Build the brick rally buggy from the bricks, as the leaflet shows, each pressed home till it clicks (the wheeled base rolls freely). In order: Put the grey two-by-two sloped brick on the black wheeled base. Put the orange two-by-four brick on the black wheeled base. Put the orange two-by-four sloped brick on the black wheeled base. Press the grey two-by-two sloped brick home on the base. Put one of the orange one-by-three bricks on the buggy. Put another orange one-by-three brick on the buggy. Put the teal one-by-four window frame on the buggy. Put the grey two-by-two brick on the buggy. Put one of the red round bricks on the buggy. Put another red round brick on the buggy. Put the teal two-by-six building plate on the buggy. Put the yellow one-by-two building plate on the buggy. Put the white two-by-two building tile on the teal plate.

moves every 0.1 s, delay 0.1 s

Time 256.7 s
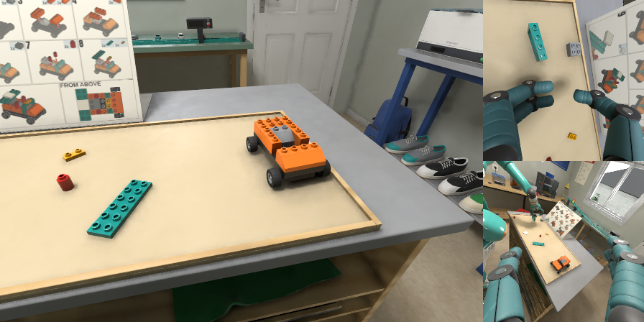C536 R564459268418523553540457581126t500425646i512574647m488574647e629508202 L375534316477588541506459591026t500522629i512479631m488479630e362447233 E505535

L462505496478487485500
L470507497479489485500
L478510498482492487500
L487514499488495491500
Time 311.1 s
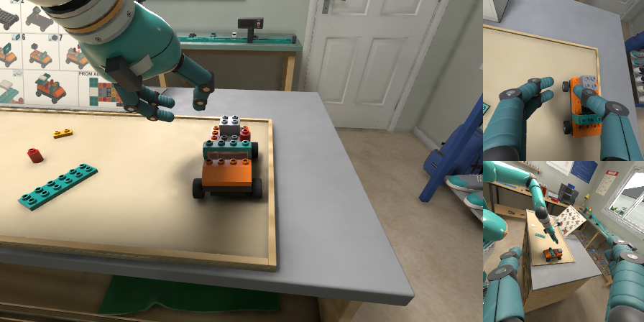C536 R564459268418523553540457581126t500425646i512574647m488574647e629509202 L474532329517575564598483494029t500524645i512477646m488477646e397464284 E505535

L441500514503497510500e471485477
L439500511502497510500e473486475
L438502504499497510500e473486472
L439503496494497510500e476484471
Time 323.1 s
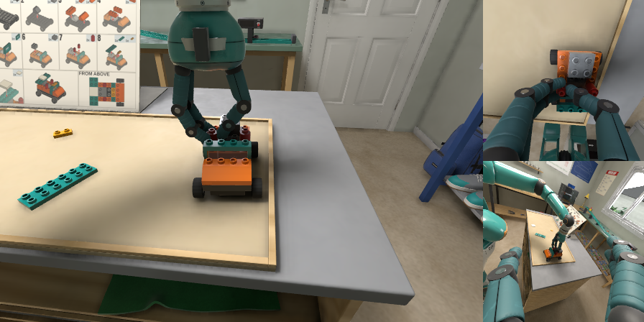C536 R564459268418523553540458581126t500425646i512574647m488574647e629508202 L489540325501600496600499500003t500511644i512495646m488489646e424464295 E505535

L500500500t500494497i500501500m500510496
Lt500498499m500503499
Lt500501500i500499500m500499500
Lt500502500i500498500m500498500
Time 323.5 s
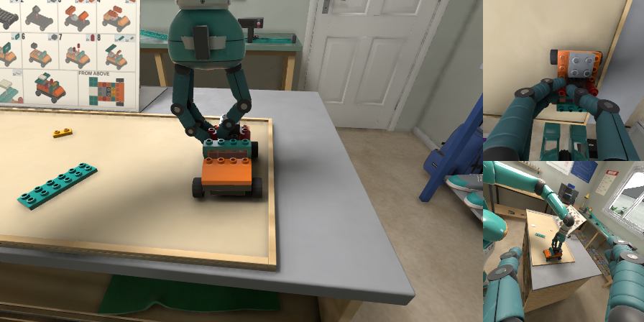C536 R564459268418523553540458581126t500425646i512574647m488574647e629508202 L489539325501600496600499500003t500512644i512495646m488488646e424463295 E505535

Lt500503500i500496500m500497500
Lt500504500i500495500m500496500
Lt500505501i500487501m500495500
Lt500503501i500487501m500495500
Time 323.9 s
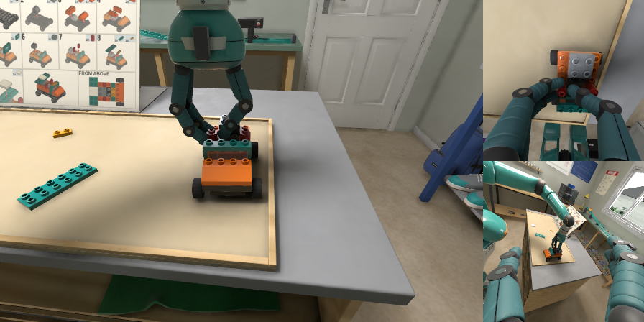C536 R564459268418523553540457581126t500425646i512574647m488574647e629508202 L489540325501600496600499500010t500515645i512492646m488485646e424463295 E505535

Li500492501m500498501
Lt500501500
Lm500501500
Li500501500
hold
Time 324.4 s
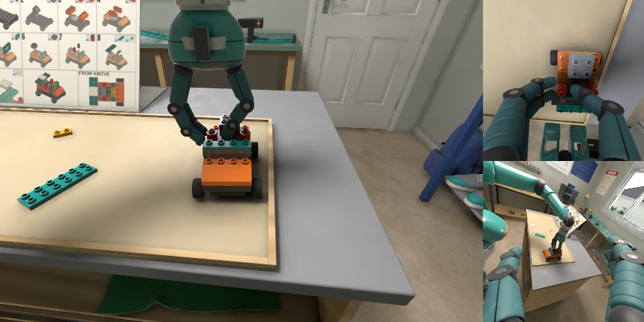C536 R564459268418523553540457581126t500425646i512574647m488574647e629508202 L489540325501600496600499500020t500519645i512482647m488482647e424463295 E505535

hold
L500493500
L500486500
L500482500
L499482500
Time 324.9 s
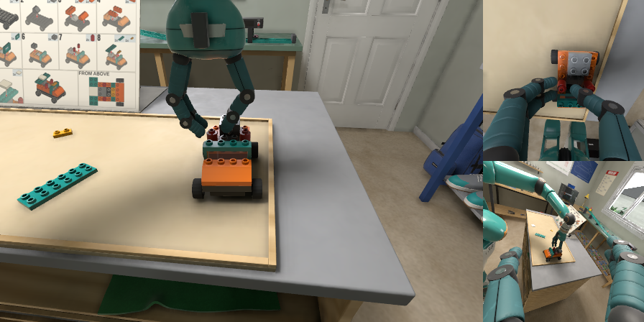C536 R564459268418523553540457581126t500425646i512574647m488574647e629508202 L489536325501600496600499500020t500519645i512482647m488482646e423462295 E505535

L500484500
L500489500
hold
hold
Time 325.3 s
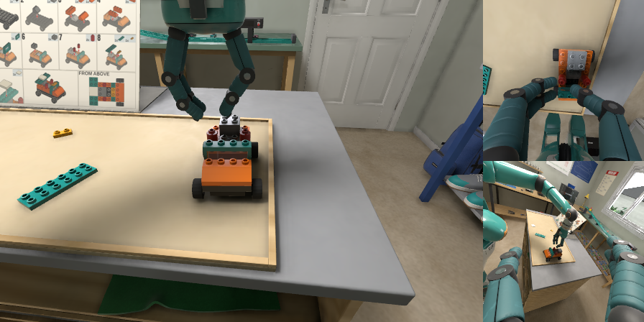C536 R564459268418523553540457581126t500425646i512574647m488574647e629508202 L489530325501600496600499500020t500519645i512482647m488482646e423458294 E505535

hold
L500500500
Lt500501500i500499500
Lt500508503i500492503m500492503
Lt500522505i500475505m500475505
Lt500544503i500461503m500456503
Lt500545498i500453497m500454497
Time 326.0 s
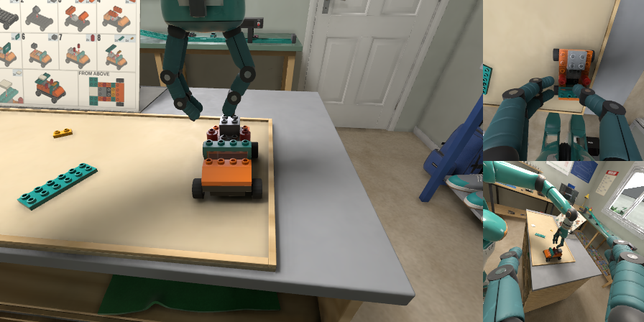C536 R564459268418523553540457581126t500425646i512574647m488574647e629508202 L489530324501600496600499500037t500527648i512474650m488474649e423458294 E505535

Lt500534495m500467495
hold
Lt500508498i500493498m500493498
Lt500503499
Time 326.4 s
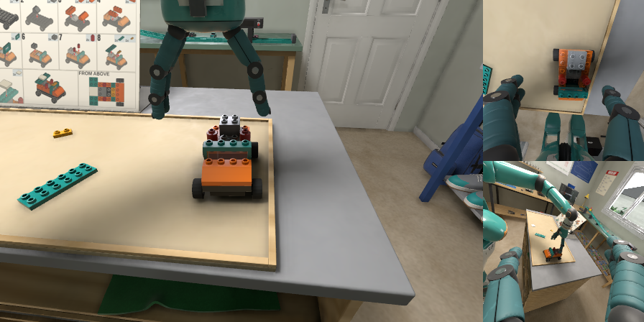C536 R564459268418523553540457581126t500425646i512574647m488574647e629508202 L489530325501600496600499500126t500572646i512429648m488428647e423458294 E505535

hold
Lt500496500i500504500m500504500
L498498500503500499500t500488500i500512500m500512500
L496495499506500497500t500488500
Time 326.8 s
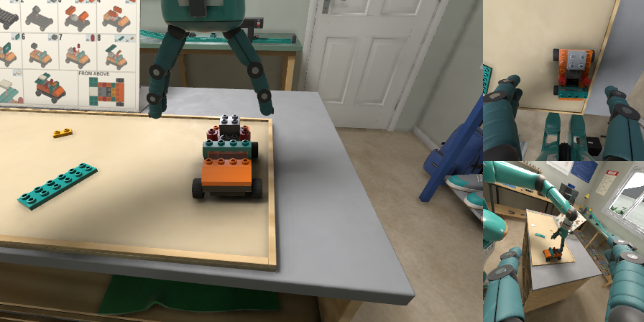C536 R564459268418523553540457581126t500425646i512574647m488574647e629508202 L489530324501600496600499500126t500574646i512427647m488427647e423458294 E505535

L492495498514501494500t500490499i500510499m500510499
L489497496521502491500t500493499i500510499m500510499
L486498495525503491500t500494500i500511500m500511500
L484499495526504491500t500495500i500512500m500512500
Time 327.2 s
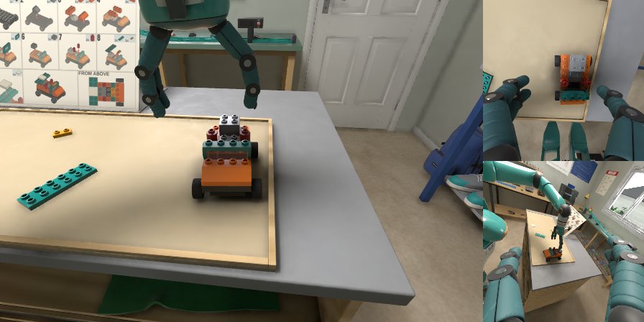C536 R564459268418523553540457581126t500425646i512574647m488574647e629508202 L486528324509598516600491498101t500560645i512442647m488442647e412456291 E505535

L481499495526504493500t500494500i500512498m500512498
L478499498525504496500t500493500i500512494m500512494
L475500508520505501500t500492500i500513488m500513488e475503484
L471500516513506506500t500491499i500512486m500512486
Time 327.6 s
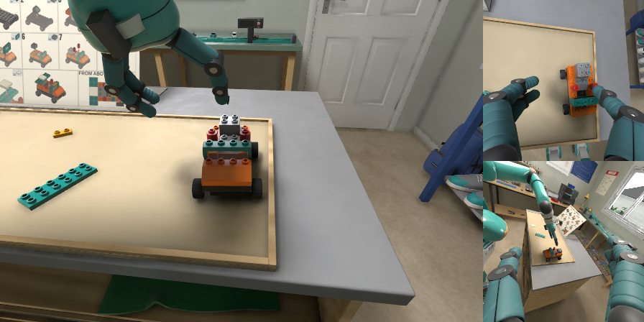C536 R564459268418523553540457581126t500425646i512574647m488574647e629508202 L477527323519584551598485487079t500553646i512457644m488457644e396457283 E505535

L464501511504506511500t500491495i500509490m500509490
L458503500497506514500t500491492i500503495m500503495
L454502495494506515500t500490488i500502498m500502498
L455504492493506514500t500488489
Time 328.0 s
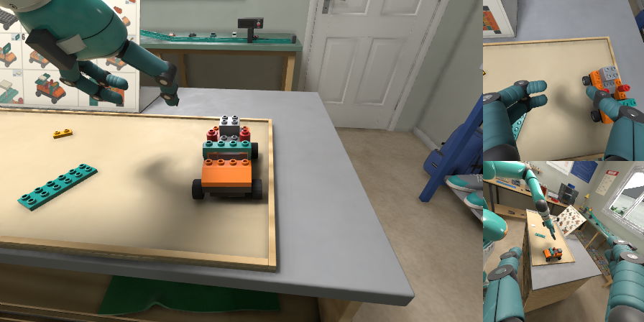C536 R564459268418523553540458581126t500425646i512574647m488574647e629509202 L462528327513582556597501477055t500542641i512470631m488470631e387454276 E505535

L459505486490507512500t500493499i500503499m500503499e485485481
L464507480486507510500t500504504i500501500m500501500
L469509481482506508500t500502500
L472512485478506507500t500498494
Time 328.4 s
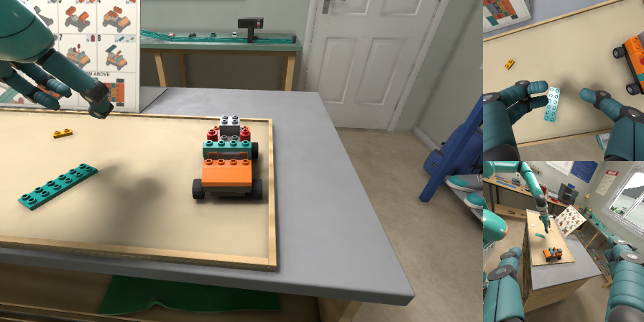C536 R564459268418523553540458581126t500425646i512574647m488574647e629509202 L444530320503590543593513466044t500533635i512472630m488472630e380448267 E505535

L477517492476506504500t500495494
L482523497476505502500t500499498i500501500m500501500
L489529499482503501500t500498499i500503499m500503499
L494531499489502500500t500498499i500500501m500500501
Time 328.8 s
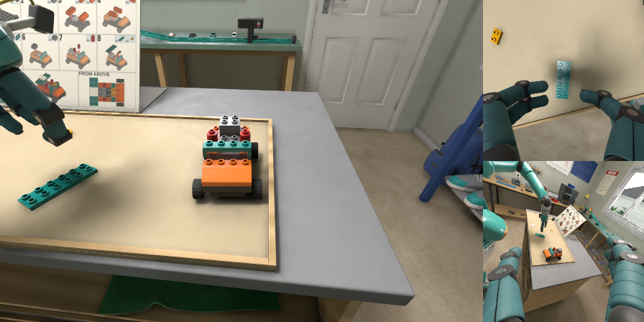C536 R564459268418523553540457581126t500425646i512574647m488574647e629509202 L433538315500599510589505455043t500531630i512472630m488472630e380448268 E505535

L497526499495501500500t500495498i500502500m500502500
L499518500t500500499i500498501m500498501
L500510500t500501500
L500505500i500498500m500498500
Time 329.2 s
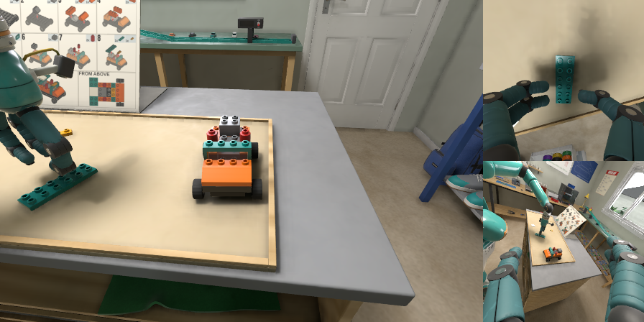C536 R564459268418523553540457581126t500425646i512574647m488574647e629508202 L432549315500600500588500453038t500528629i512473630m488473631e383454272 E505535

hold
hold
hold
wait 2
L500507500500499500500
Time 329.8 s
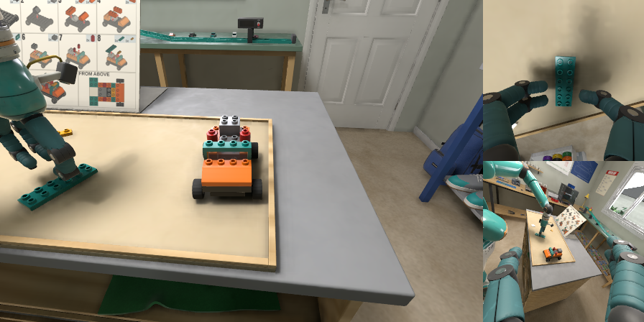C536 R564459268418523553540457581126t500425646i512574647m488574647e629509202 L432550315500600500588500453042t500530629i512471631m488471631e383455272 E505535

L500513499e504503504
L500515499
L500513500
L500511499
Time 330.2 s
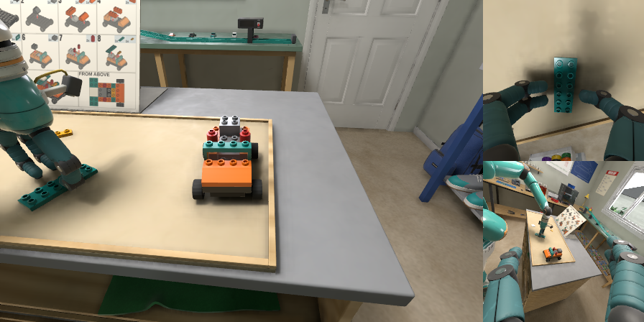C536 R564459268418523553540457581126t500425646i512574647m488574647e629509202 L432555314500600500589500454042t500530629i512471631m488471631e384456274 E505535

L500506500
L500503500
hold
hold
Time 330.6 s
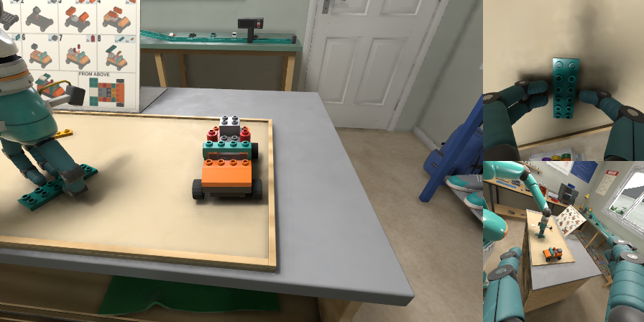C536 R564459268418523553540458581126t500425646i512574647m488574647e629509202 L431558314500600500589500454042t500530629i512471631m488471631e385458274 E505535

Lt500494500i500504500m500504500
Li500505500m500505500
Li500505500m500505500
Lt500497500i500505500m500505500
Li500505500m500505500
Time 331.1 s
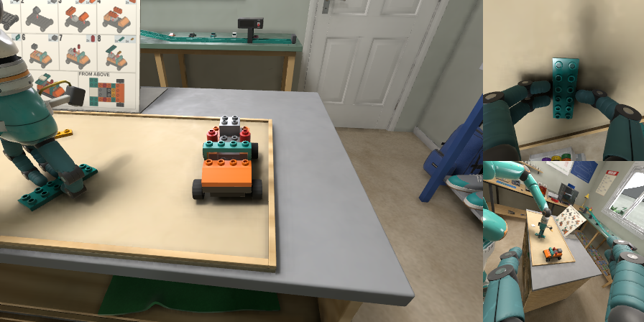C536 R564459268418523553540457581126t500425646i512574647m488574647e629509202 L431558314500600500589500454033t500525629i512475631m488475631e384458274 E505535

Li500505500m500505500
Lt500502500i500502500m500505500
Lt500500499m500501499
hold
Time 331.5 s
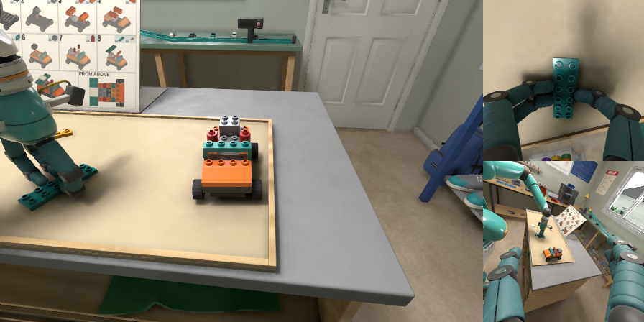C536 R564459268418523553540457581126t500425646i512574647m488574647e629509202 L431558314500600500589500454028t500524630i512479631m488480631e384458274 E505535

Lt500497499i500502499m500501499
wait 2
L500497500
L500491500
L501479501501500500500
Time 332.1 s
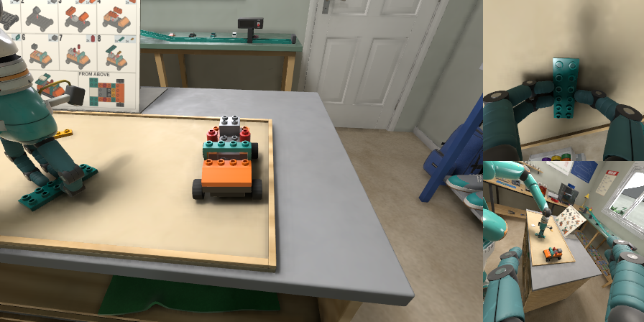C536 R564459268418523553540458581126t500425646i512574647m488574647e629509202 L431557314500600500589500454027t500524629i512480630m488480630e384458274 E505535

L502468501503500500500i500502500m500502500
L507463502509503501500
L514465503514507501500
L520473504518510501500t500498500
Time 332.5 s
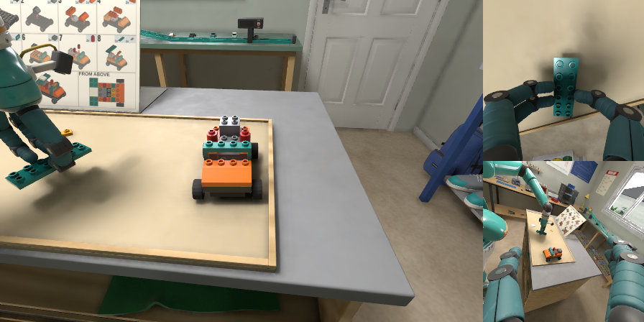C536 R564459268418523553540457581126t500425646i512574647m488574647e629509202 L433545315500600507588504452026t500523629i512481630m488481630e382452271 E505535

L523482506519512501500
L525488509519513501500m500502500
L529490511519514501500t500498500i500502500m500502500e508500509
L535493514518516501500t500497500i500503500m500503500e514503515
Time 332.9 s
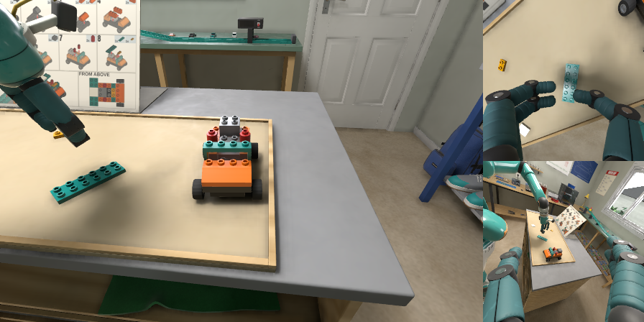C536 R564459268418523553540458581126t500425646i512574647m488574647e629509202 L442536318501594534578520441023t500522629i512482630m488482630e382449270 E505535

L525496510510511501500t500495500i500505500m500505500
L509498504503504500500t500495500i500505500
Lt500496500i500505500m500505500
L499501499500500500500t500496500i500505500m500505500
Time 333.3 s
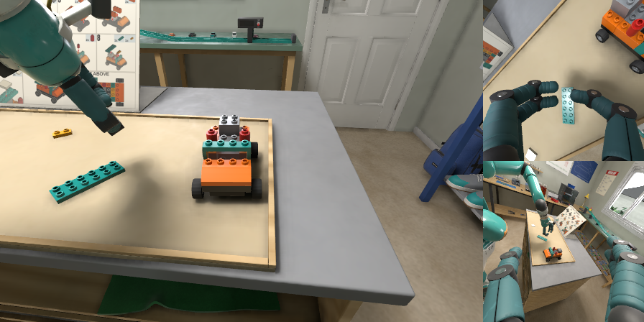C536 R564459268418523553540457581126t500425646i512574647m488574647e629508202 L452533323506587548568532434014t500517629i512486630m488486630e385450274 E505535

Li500505500m500505500
Lt500496500i500505500m500505500
L500500500t500496500i500505500m500505500
Lt500496500i500504500m500504500
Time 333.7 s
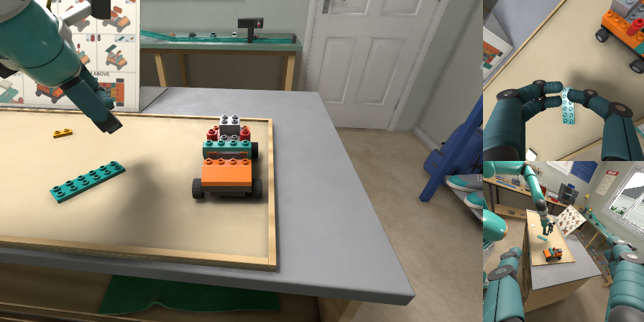C536 R564459268418523553540457581126t500425646i512574647m488574647e629508202 L452533323506587548568532434003t500513629i512492630m488492630e385450274 E505535

L498498500499500500500t500496500
L497496499496499500500t500496500
L492496498490497501500t500498500
L486498496483496501500t500499499i500502499m500502499
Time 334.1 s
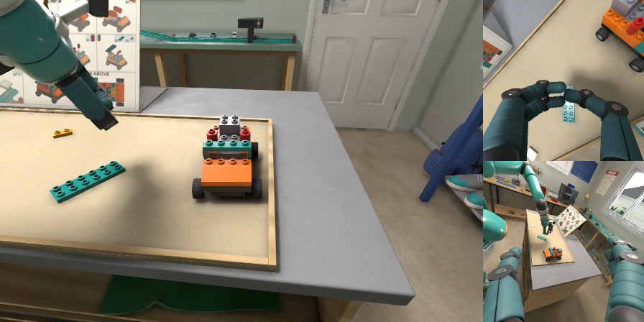C536 R564459268418523553540457581126t500425646i512574647m488574647e629508202 L452533322506589546568530434000t500508630i512495630m488495630e385449273 E505535

L483502494480495501500
L482505494480494501500
L484514494481495502500t500503500i500497500m500497500
L487523495482495502500t500511502i500487501m500487501
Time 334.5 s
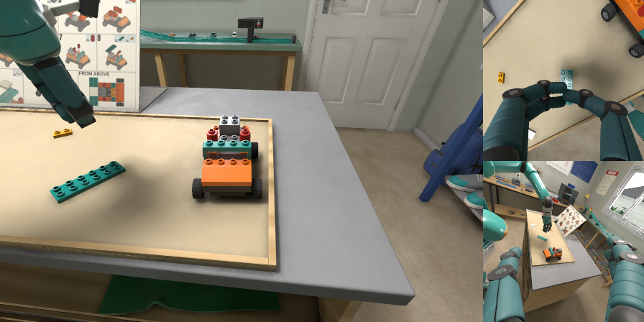C536 R564459268418523553540457581126t500425646i512574647m488574647e629508202 L445533320502598521573513433000t500508629i512497630m488497630e385446273 E505535

L491529497486497502500t500519501i500477501m500477501
L496529499492499501500t500519501i500481500m500481500
L499524499i500485500m500485500
L500517499499500500500
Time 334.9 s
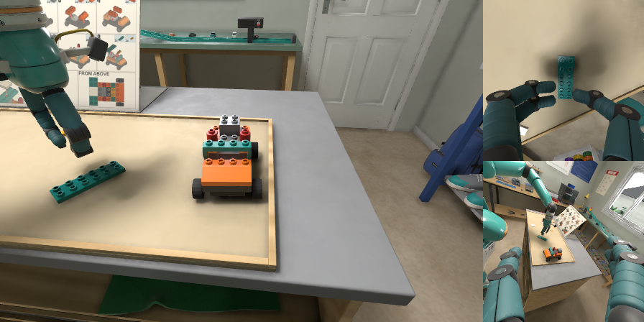C536 R564459268418523553540458581126t500425646i512574647m488574647e629508202 L441545318500600501576500435028t500524630i512479631m488479631e389452277 E505535

L500510500e504502503
L500506501
Lt500500499
hold
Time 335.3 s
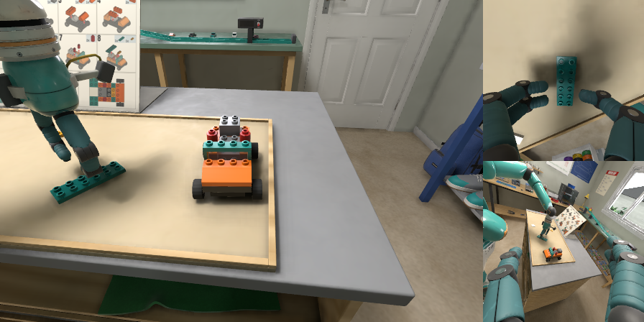C536 R564459268418523553540457581126t500425646i512574647m488574647e629509202 L441550318500600500576500435042t500530630i512471631m488472631e390454279 E505535

hold
hold
hold
L500506499500499500500
L500512498500498500500
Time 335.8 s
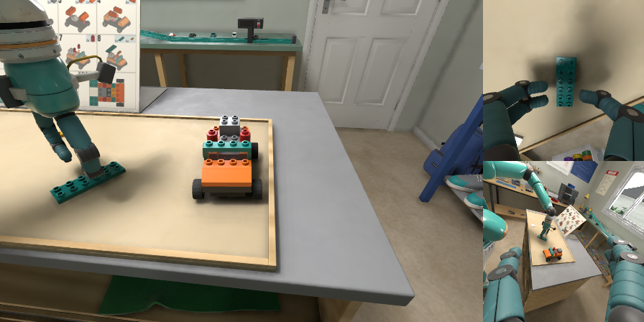C536 R564459268418523553540457581126t500425646i512574647m488574647e629509202 L441550318500600500576500435042t500530629i512471631m488471631e390455279 E505535

L500515498
L500514499
L501510499
L500506500
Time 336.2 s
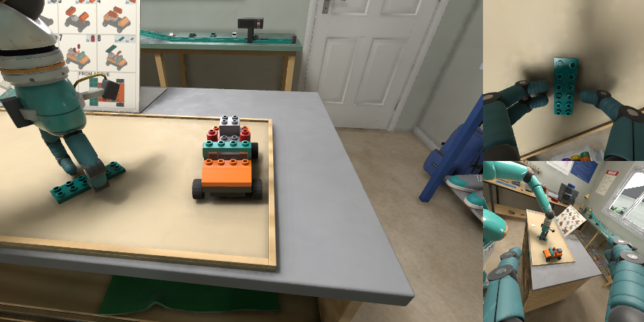C536 R564459268418523553540458581126t500425646i512574647m488574647e629509202 L441556317500600500577500437042t500530629i512471631m488471631e391458280 E505535

L500503500
hold
hold
Lt500495500i500504500m500504500
Lt500494500i500505500m500505500
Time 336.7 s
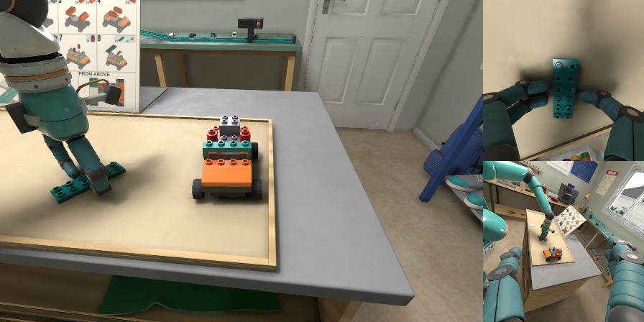C536 R564459268418523553540457581126t500425646i512574647m488574647e629509202 L441558317500600500577500436042t500530629i512471631m488471631e391459280 E505535

Li500505500m500505500
Li500505500m500505500
Lt500498500i500505500m500505500
Li500505500m500505500
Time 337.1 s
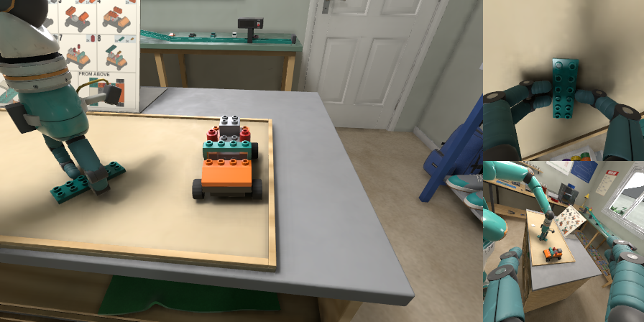C536 R564459268418523553540457581126t500425646i512574647m488574647e629509202 L441557317500600500577500436031t500524629i512477631m488477631e391459280 E505535

Lt500497500i500505500m500505500
Lt500501500i500501500m500501500
Lt500500499i500500499m500500499
hold
Lt500497499i500502499m500502499
Lt500498500
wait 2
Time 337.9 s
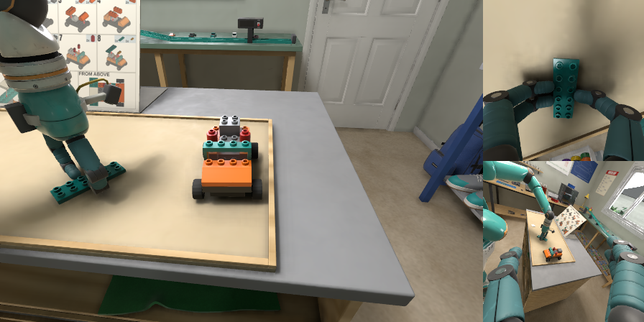C536 R564459268418523553540457581126t500425646i512574647m488574647e629509202 L441557317500600500577500436026t500523629i512480630m488480630e391459280 E505535

L500497500
L500492500
L500480500501500500500
L502468501503500500500t500498499
L506463502508503500500
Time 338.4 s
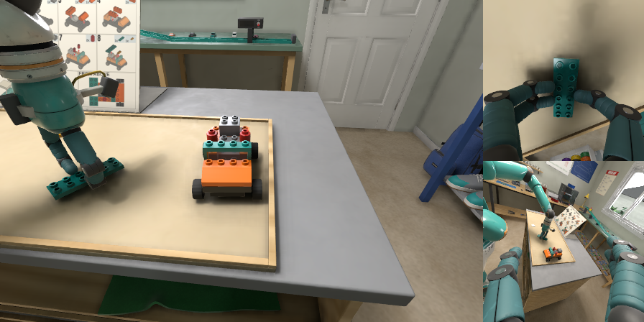C536 R564459268418523553540458581126t500425646i512574647m488574647e629509202 L441553317500600500577500436026t500523629i512481630m488481630e390456279 E505535

L511465502514506499500
L517472504517508499500
L521480505518510499500e501489498
L527486507518513500500
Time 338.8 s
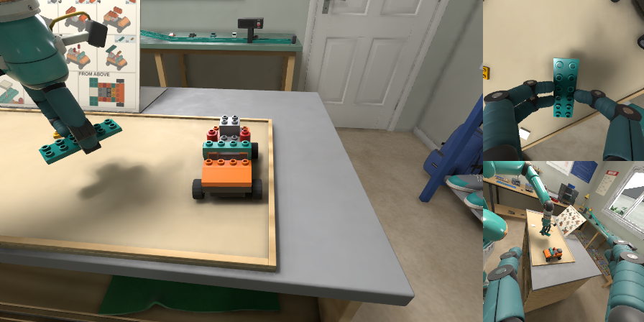C536 R564459268418523553540457581126t500425646i512574647m488574647e629509202 L446539318501598519572512432025t500523629i512480630m488481630e387449275 E505535

L533488509518515500500
L542491512515518500500
L548494515510521502500
L552497517503523505500e539498525
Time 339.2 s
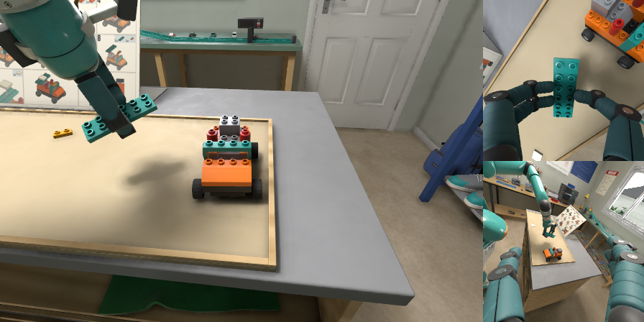C536 R564459268418523553540457581126t500425646i512574647m488574647e629509202 L460533323508590542555531423025t500523629i512480630m488481630e392448279 E505535

L552499517496523507500
L544500516490520509500
L536501513486516510500
L529502511485514509500
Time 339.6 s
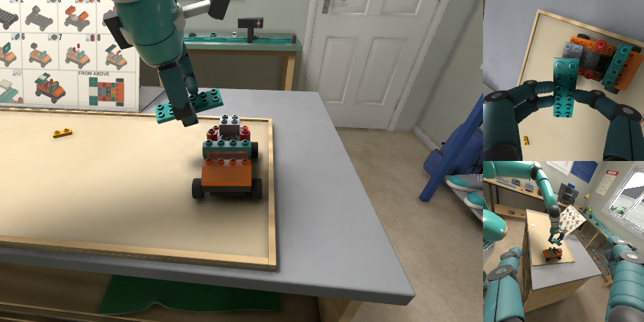C536 R564459268418523553540458581126t500425646i512574647m488574647e629508202 L481532330512593534524531408025t500523629i512480630m488481630e410447289 E505535

L522503509484512508500
L516504507486509508500
L512506504488506507500
L508507502491504504500
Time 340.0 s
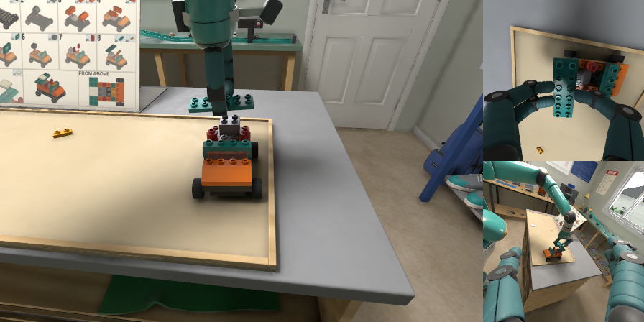C536 R564459268418523553540457581126t500425646i512574647m488574647e629508202 L492534334503600508503508400025t500523629i512480630m488481630e431452295 E505535

L504508502494502503500
L501507501497501502500
L500505500
hold
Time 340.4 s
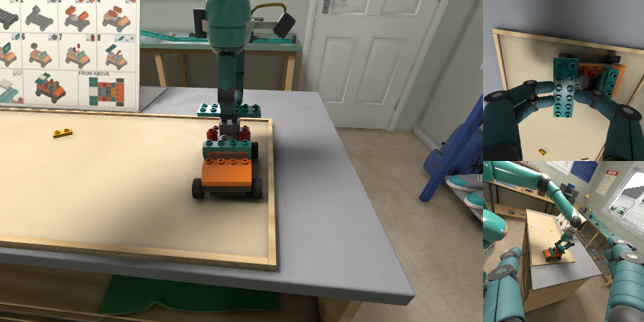C536 R564459268418523553540457581126t500425646i512574647m488574647e629508202 L494536335499600500500500400025t500523629i512480630m488481630e436455296 E505535

hold
hold
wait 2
L500501499500499499500
L500502498501498498500
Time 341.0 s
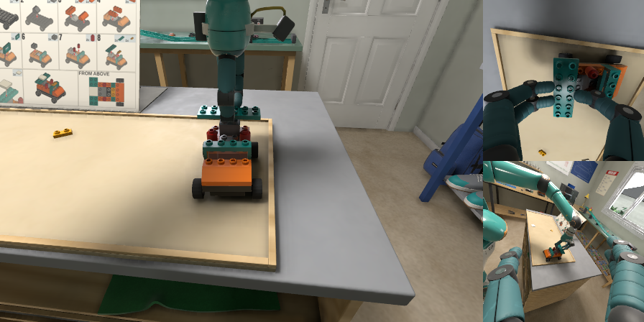C536 R564459268418523553540457581126t500425646i512574647m488574647e629508202 L494537335499600500500500400025t500523629i512480630m488481630e436455296 E505535

hold
L500500499
hold
hold
hold
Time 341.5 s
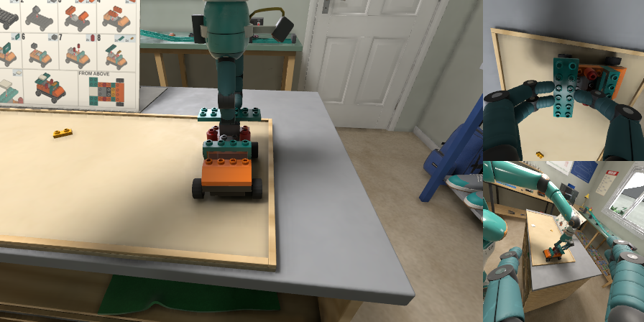C536 R564459268418523553540458581126t500425646i512574647m488574647e629508202 L494537334501600501502501400025t500523629i512480630m488480630e434455296 E505535

L500501500
L500502500500500501500
L501502500
L501501501
L500501500
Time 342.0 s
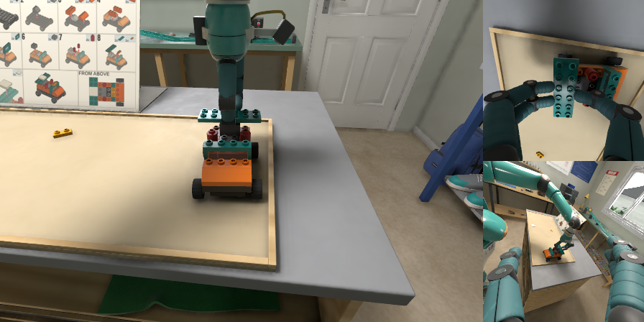C536 R564459268418523553540457581126t500425646i512574647m488574647e629508202 L494538334500600501502501400025t500523629i512480630m488480630e435456296 E505535

L499501500
L499501500
L500502500
hold
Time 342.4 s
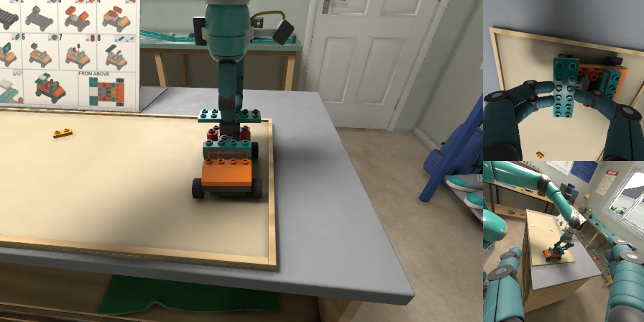C536 R564459268418523553540457581126t500425646i512574647m488574647e629508202 L494538334500600501502501400025t500523629i512480630m488480630e435456296 E505535

hold
hold
hold
L500504500
L500506500
